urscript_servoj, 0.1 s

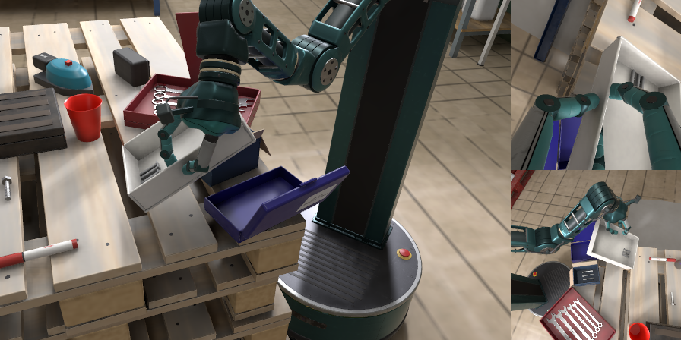R joints 15 45 84 24 -96 122, 641 -138 180, 16 -26 -95, -70 -71 8, 15, tips 0 -4 147, 19 11 153, -18 10 153. Torso joints 572. Camera 1148 228 643, -72 -35 -59, -48 87 7
servoj([0.2639, 0.7789, 1.4729, 0.4107, -1.6815, 2.1283])
rq_move(229)
set_thumb([0.000, -0.004, 0.147])
set_index([0.019, 0.011, 0.153])
set_middle([-0.018, 0.010, 0.153])
set_torso([0.572])

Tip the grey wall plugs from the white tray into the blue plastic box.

servoj([0.2885, 0.7791, 1.5512, 0.5654, -1.7644, 2.2409])
set_thumb([0.000, 0.017, 0.129])
set_index([0.012, 0.007, 0.150])
set_middle([-0.014, 0.009, 0.151])
